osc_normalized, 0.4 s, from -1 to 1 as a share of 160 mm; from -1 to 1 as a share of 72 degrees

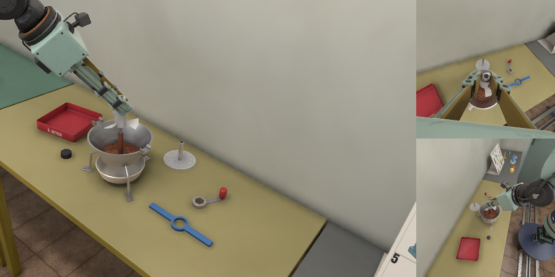R 649 159 235, 56 -31 -77, -49 -87 0, 28. Camera 71 -470 714, 71 44 -55, 59 -80 12

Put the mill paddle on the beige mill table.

[0.052, -0.306, 0.129, 0.000, 0.005, -0.009, 1.00]
